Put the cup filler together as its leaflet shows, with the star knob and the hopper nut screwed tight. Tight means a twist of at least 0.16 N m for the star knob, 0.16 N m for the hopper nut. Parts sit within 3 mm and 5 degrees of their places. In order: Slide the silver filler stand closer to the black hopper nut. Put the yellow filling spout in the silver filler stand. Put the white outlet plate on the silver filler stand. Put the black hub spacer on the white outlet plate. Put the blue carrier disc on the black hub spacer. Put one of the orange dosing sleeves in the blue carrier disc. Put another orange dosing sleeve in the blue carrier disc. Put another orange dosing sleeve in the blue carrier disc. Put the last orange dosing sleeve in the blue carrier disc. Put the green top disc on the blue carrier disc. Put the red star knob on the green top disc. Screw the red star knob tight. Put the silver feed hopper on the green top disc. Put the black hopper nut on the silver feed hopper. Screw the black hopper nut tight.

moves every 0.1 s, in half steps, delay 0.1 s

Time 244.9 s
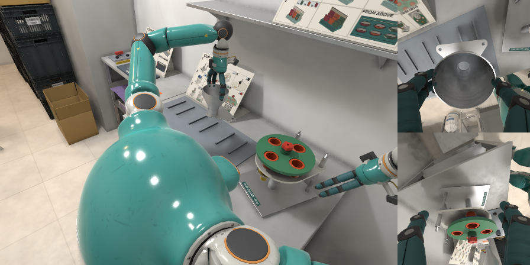C538 R608623355483590540407499462126t500425646i512574647m488574647e596581261 L524606461500600500529500404103t500561646i512442647m488441647e452566464

L585478440
L583476439498502499500
L582476436498504499500e594484481
L582476436e593480473
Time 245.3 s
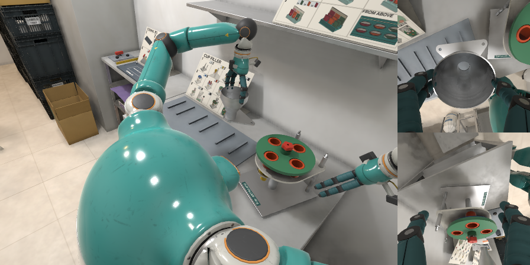C538 R607622355483590540407500462126t500425646i512574647m488574647e596581260 L542601447500600500528500404103t500561646i512442647m488441647e473565464

L583476439501502498500e587472464
R500502500 L583476439501502498500e585468457
L583476439e584474451
L581478438500502500500e583478446
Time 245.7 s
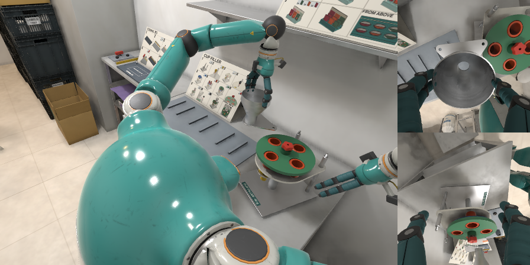C538 R607623355483590540407500462126t500425646i512574647m488574647e596581260 L562596432500600500525500403103t500561646i512442647m488441647e497559454

L581474438501504498500e576468434
L581476438e575474428
L581474438500502497500e576482421
L583478439498502499500
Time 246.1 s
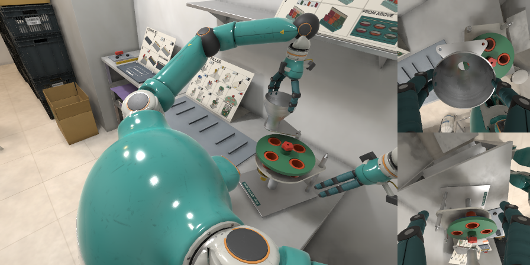C538 R607622355483590540407500462126t500425646i512574647m488574647e596581260 L580590418500600500524500403103t500561646i512442647m488441647e514553438

L579488441
L573508446501502498500
L550528464
L524538483501502498500
